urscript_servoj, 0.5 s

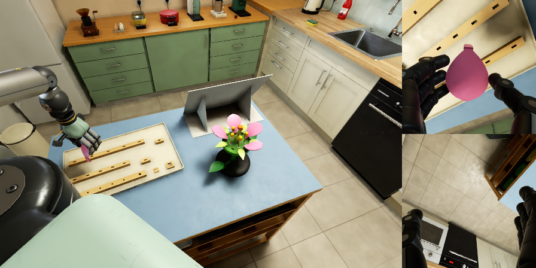R joints -12 146 19 102 -72 53 37, 462 -375 542, 0 0 -100, 0 100 0, 126, tips 0 -75 145, 23 74 147, 0 74 147, -23 74 147. L joints 86 99 -107 80 -68 4 0, 280 712 148, 0 1 -100, -32 95 1, 57, tips 0 36 145, 23 -34 147, 0 -38 147, -23 -34 146. Torso joints 911. Base. Head 34 48. Camera 117 45 776, 56 37 -74, 55 -83 0
servoj([-0.2024, 2.5547, 0.3331, 1.7829, -1.2625, 0.9200, 0.6479]) # right
rq_move(0) # right
set_thumb([0.000, -0.075, 0.145]) # right
set_index([0.023, 0.074, 0.147]) # right
set_middle([0.000, 0.074, 0.147]) # right
set_ring([-0.023, 0.074, 0.147]) # right
servoj([1.4974, 1.7332, -1.8727, 1.3990, -1.1944, 0.0654, 0.0063]) # left
rq_move(140) # left
set_thumb([0.000, 0.036, 0.145]) # left
set_index([0.023, -0.034, 0.147]) # left
set_middle([0.000, -0.038, 0.147]) # left
set_ring([-0.023, -0.034, 0.146]) # left
set_torso([0.911])
set_base([0.000, 0.000, 0.0000])
set_head([0.5852, 0.8334])

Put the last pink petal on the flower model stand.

servoj([-0.2016, 2.5545, 0.3345, 1.7844, -1.2623, 0.9195, 0.6499]) # right
servoj([1.4681, 1.7028, -1.7032, 1.8186, -1.3234, -0.0322, -0.3777]) # left
rq_move(171) # left
set_thumb([0.000, 0.034, 0.145]) # left
set_middle([0.000, -0.034, 0.147]) # left
set_ring([-0.023, -0.034, 0.147]) # left
set_base([0.000, 0.000, -0.0002])
set_head([0.5867, 0.8333])
